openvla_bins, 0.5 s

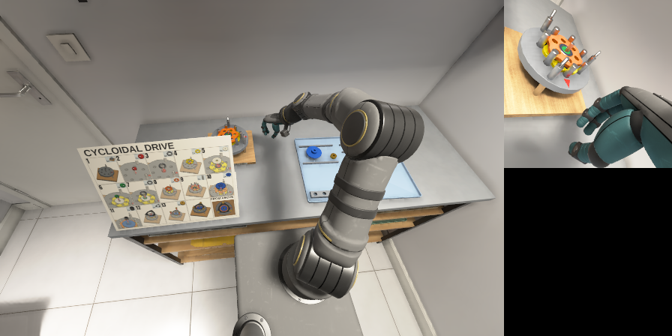R 71 -133 782, -1 54 84, -74 -57 36, 19, tips 12 24 104, 20 55 106, 6 55 105. Base. Head -6 57. Camera 691, 0 -55 -83

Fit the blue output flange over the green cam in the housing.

213 146 138 128 161 177 59 128 128 128 128 128 128 128 128 128 128 128 128 128 128
